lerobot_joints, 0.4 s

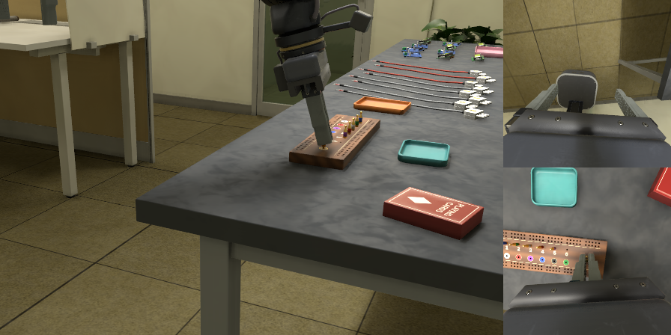R joints 19 60 -21 53 -14 46 48, 598 -540 837, 11 -27 -96, -92 -38 0, 5. L joints -45 49 -9 83 -10 61 45, 437 -89 986, 0 0 -100, 0 -100 0, 110. Torso joints 539. Camera -120 -908 1065, 78 53 -33, 57 -82 2
{"right_j1.pos": 19.1, "right_j2.pos": 60.5, "right_j3.pos": -21.4, "right_j4.pos": 52.6, "right_j5.pos": -13.5, "right_j6.pos": 46.5, "right_j7.pos": 47.6, "right_grip.pos": 4, "left_j1.pos": -45.4, "left_j2.pos": 49.4, "left_j3.pos": -8.7, "left_j4.pos": 82.7, "left_j5.pos": -10.1, "left_j6.pos": 61.5, "left_j7.pos": 44.8, "left_grip.pos": 100, "t1.pos": 539.0}

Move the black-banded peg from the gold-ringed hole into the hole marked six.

{"right_j1.pos": 18.8, "right_j2.pos": 59.5, "right_j3.pos": -21.5, "right_j4.pos": 52.9, "right_j5.pos": -13.6, "right_j6.pos": 47.1, "right_j7.pos": 47.4, "right_grip.pos": 0, "left_j1.pos": -45.4, "left_j2.pos": 49.4, "left_j3.pos": -8.7, "left_j4.pos": 82.7, "left_j5.pos": -10.1, "left_j6.pos": 61.5, "left_j7.pos": 44.8, "left_grip.pos": 100, "t1.pos": 539.0}
